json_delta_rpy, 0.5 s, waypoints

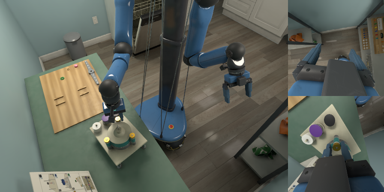R 597 23 167, 0 0 -100, -69 73 0, 32. L 254 497 237, 24 40 -88, 66 -73 -15, 94. Base. Camera 935 402 930, -53 -34 -78, -50 87 -4

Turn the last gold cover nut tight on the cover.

{"right": {"position": {"x": -0.4, "y": 0.8, "z": 0.4}, "rotation": {"roll": 0.0, "pitch": 0.0, "yaw": 23.9}}, "left": {"position": {"x": 0.0, "y": 0.3, "z": -0.1}}, "base": {"forward": 0.1, "left": 0.0, "turn_left": 0.0}}
